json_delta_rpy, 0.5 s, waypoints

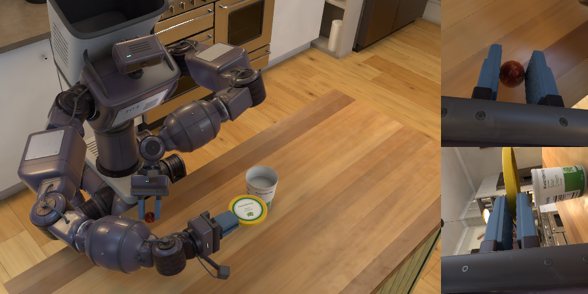R 861 -157 1083, 10 100 0, 0 0 -100, 9. L 663 -260 1010, 57 -50 -66, -66 -75 0, 29. Camera 1380 -683 1959, -55 52 -66, 67 74 2

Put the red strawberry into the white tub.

{"right": {"position": {"x": 0.6, "y": -0.2, "z": -1.5}, "rotation": {"roll": 0.0, "pitch": 0.0, "yaw": -0.1}, "grip": 0.07}, "left": {"position": {"x": 74.6, "y": 166.0, "z": 82.5}, "rotation": {"roll": 11.3, "pitch": 13.0, "yaw": 1.2}, "grip": 0.29}}
